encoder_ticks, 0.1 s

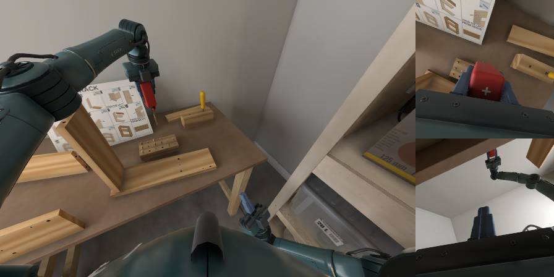R joints 15 34 -80 71 -137 -92 -13, 348 -132 17, 54 46 70, -64 77 -1, 0. L joints 100 16 -87 33 -102 92 -128, 679 257 270, 22 15 -96, 58 -81 0, 42. Torso joints 361. Base. Head 0 42. Camera 111 1 516, 74 0 -67, 0 -100 0
2219,2439,1140,2855,490,1001,1903,0,3186,2228,1060,2425,889,3094,588,42,361,0,0,2048,2048,2527

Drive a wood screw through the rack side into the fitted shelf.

2220,2438,1140,2851,491,1001,1906,0,3186,2216,1059,2404,888,3093,579,32,361,-20,2,2068,2048,2527
